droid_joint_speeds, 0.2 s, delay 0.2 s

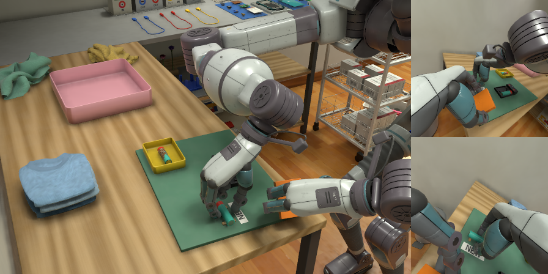R joints 117 21 -82 108 -134 97 -92, 743 88 31, 0 0 -100, 99 -13 0, 11, tips 21 36 153, 23 80 155, 9 54 92. L joints 90 74 -58 124 99 -38 38, 631 164 74, -20 -70 -69, -96 29 -1, 51, tips 22 -20 153, 29 -91 155, 7 -92 155. Torso joints 269. Base. Camera 1112 672 667, -40 -73 -55, -87 49 -1

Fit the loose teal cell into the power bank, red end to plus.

[0.00, 0.00, 0.00, 0.00, 0.00, 0.00, 0.00, 1.00, 0.000, 0.000, 0.000, 0.001, -0.010, 0.001, 0.000, 0.000, 0.000, 0.00, 0.00, 0.00, 0.00, 0.00, 0.00, 0.00, 0.69, 0.000, 0.000, 0.000, 0.000, 0.000, 0.000, 0.000, 0.000, 0.000, 0.000, 0.000, 0.000, 0.00]
